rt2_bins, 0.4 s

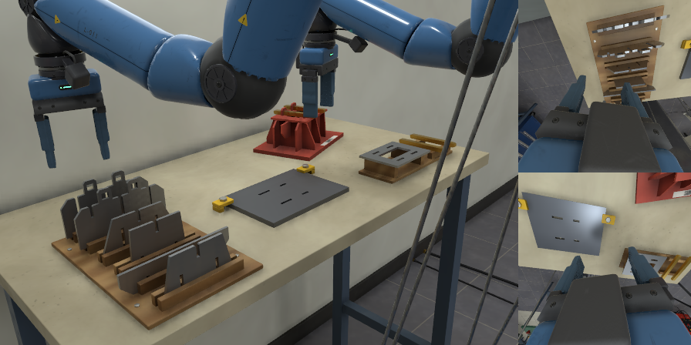R 480 -158 169, 0 0 -100, 34 -94 0, 84. L 521 349 190, -1 0 -100, -35 -94 0, 67. Base. Camera -211 631 438, 70 -62 -37, -68 -74 -4

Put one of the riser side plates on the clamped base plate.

0 88 84 95 127 128 236 124 146 87 111 127 128 20 171 128 128 128
